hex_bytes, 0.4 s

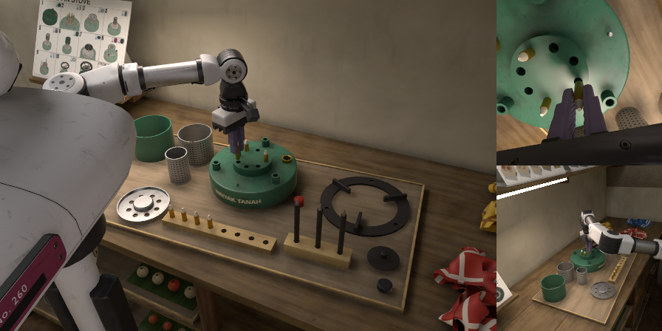R -63 637 940, -1 100 -1, -69 -1 -72, 10. Base. Camera 779, -3 60 80, 100 5 0

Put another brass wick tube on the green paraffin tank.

8037F8825800800800FF0800800800
